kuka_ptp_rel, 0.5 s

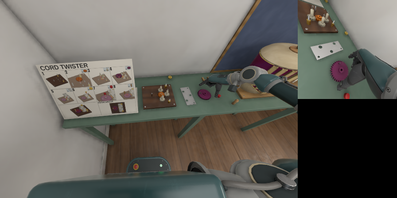R joints 51 81 -66 93 106 -43 -37, 502 -383 836, 0 1 -100, 80 60 1, 68, tips 15 -10 124, 15 103 125, 7 44 74, -10 40 66, -21 39 59. Torso joints 653. Base. Camera 121 -8 1361, 53 -2 -85, -4 -100 0

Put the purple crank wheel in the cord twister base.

PTP_REL {A1 -2.55, A2 -1.61, A3 -1.24, A4 -1.13, A5 -1.78, A6 3.82, A7 0.27}
